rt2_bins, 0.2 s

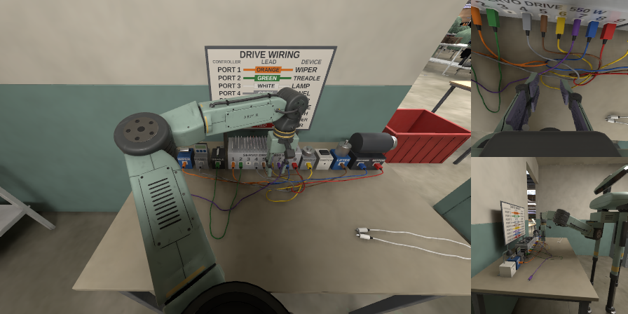R 678 -147 120, 0 0 -100, 8 -100 0, 39. Base. Head 0 40. Camera 241 0 542, 77 0 -64, 0 -100 0

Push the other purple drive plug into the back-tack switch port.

0 125 169 127 128 126 153 137 128 128 128 128 128
